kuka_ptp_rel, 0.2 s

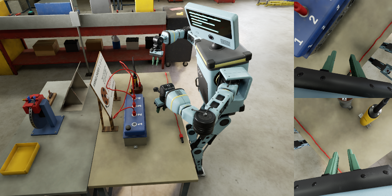R joints 101 84 -90 114 -84 75 -35, 394 -408 229, 14 22 -97, 90 -44 3, 26. L joints 98 55 -90 124 -96 74 6, 401 185 214, 13 -21 -97, -90 -44 -2, 37. Torso joints 498. Base. Camera 524 1100 1083, -3 -77 -64, -100 5 -1

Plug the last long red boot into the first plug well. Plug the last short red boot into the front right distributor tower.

R: PTP_REL {A1 -2.22, A2 2.42, A3 -1.47, A4 2.78, A5 -6.34, A6 2.17, A7 -3.06}
L: PTP_REL {A1 -0.53, A2 -1.81, A3 -3.06, A4 2.49, A5 -2.87, A6 4.96, A7 -0.03}
